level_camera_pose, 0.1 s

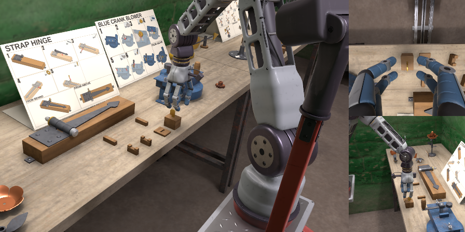R 78 593 1183, 5 100 -3, -54 0 -84, 43, tips 19 -29 147, 18 29 147, -18 29 147, -18 -29 147. Base. Camera 695, 5 48 88, 99 -11 0
R520648546505600497446500416043t500500500i500500500m500500500r500500500 B500500500

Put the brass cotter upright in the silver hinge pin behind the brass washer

R520654545505600497446500416031t500507500i500493500m500493500r500508500
